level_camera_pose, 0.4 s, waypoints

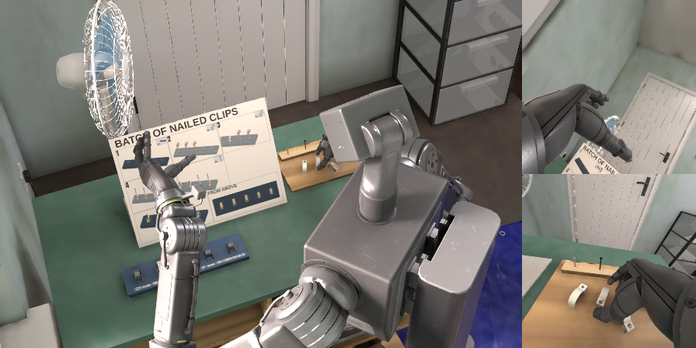R 98 1519 1509, -48 87 -1, -1 0 100, 30, tips 12 10 105, 12 68 106, 5 36 62, -9 34 56, -18 33 50. L -228 1024 1064, 25 5 97, 89 38 -25, 81, tips 13 10 103, 18 -89 104, 3 -89 105, -11 -90 102, -24 -88 86. Base. Camera 1550, -3 72 69, 100 4 0
R525880627452587499499500600030t500500500i500500500m500500500r500500500l500500500 L443756516525505597589538475081t500500500i500500500m500500500r500500500l500500500 B500500500

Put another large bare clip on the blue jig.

R524880627452588499499500600030
